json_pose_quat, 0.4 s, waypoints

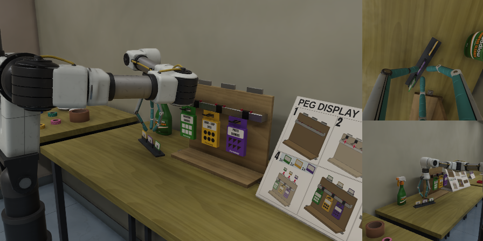R 538 70 88, 0 0 -100, 97 -25 0, 25, tips 0 -19 200, 16 9 200, -17 9 200. Base. Camera -191 -973 485, 63 73 -27, 76 -65 1
{"arm": {"position": [0.538, 0.070, 0.088], "rotation": [0.000, -0.790, -0.613, -0.001], "gripper": 0.025, "thumb": [0.000, -0.019, 0.200], "index": [0.016, 0.009, 0.200], "middle": [-0.017, 0.009, 0.200]}, "base": [0.000, 0.000, 0.000]}

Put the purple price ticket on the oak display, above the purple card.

{"arm": {"position": [0.537, 0.067, 0.057], "rotation": [0.001, -0.793, -0.609, -0.001], "gripper": 0.024, "thumb": [0.000, -0.017, 0.200], "index": [0.014, 0.008, 0.200], "middle": [-0.015, 0.009, 0.200]}}
